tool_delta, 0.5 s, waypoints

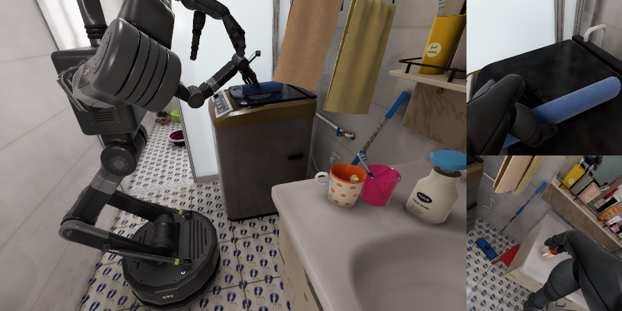R -46 54 590, 0 100 0, 99 0 16, 96, tips 15 -12 123, 21 106 124, 4 106 125, -13 107 122, -28 104 102. L 125 320 1307, 50 87 3, 6 0 -100, 33, tips 16 -21 124, 21 -68 125, 4 -69 124, -12 -68 121, -28 -67 109. Camera 1251, -4 52 85, 100 8 0

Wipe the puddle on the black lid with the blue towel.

R501500500 L488440494500500500485t500462486i499522492m501510496r500505499l500501500
